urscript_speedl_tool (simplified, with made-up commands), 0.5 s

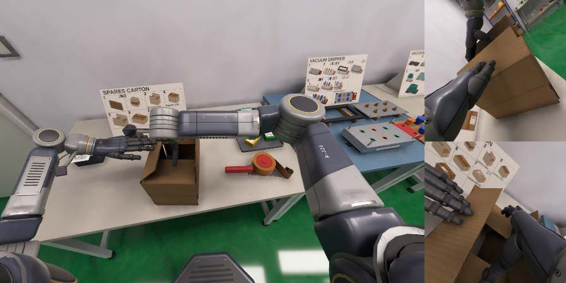R -126 429 368, 0 100 0, -5 0 100, 96, tips 17 -36 107, 21 129 107, 5 131 108, -13 131 104, -31 125 83. L -295 476 343, 36 92 13, -90 38 -23, 34, tips 55 -104 75, 26 -145 95, 3 -159 94, -18 -145 98, -40 -123 85. Base. Head -3 47. Camera 1409, 0 73 68, 100 0 0

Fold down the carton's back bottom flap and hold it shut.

right: speedl(in_tool([-0.072, 0.005, -0.140, 0.00, 0.32, 0.00]), a=5)
right: rq_move(0)
right: set_thumb([-0.002, 0.001, -0.001])
right: set_index([0.000, 0.000, 0.000])
right: set_middle([-0.002, -0.002, 0.001])
right: set_ring([0.000, 0.000, 0.000])
right: set_little([0.000, 0.000, 0.000])
left: speedl(in_tool([0.001, 0.016, 0.047, 0.00, 0.00, 0.00]), a=5)
left: rq_move(208)
left: set_thumb([0.000, 0.000, 0.000])
left: set_index([0.001, 0.001, 0.002])
left: set_middle([0.002, 0.010, 0.008])
left: set_ring([0.002, -0.003, -0.003])
left: set_little([0.000, 0.000, 0.000])
set_base([0.000, 0.000, 0.000])
set_head([0.00, 0.00])
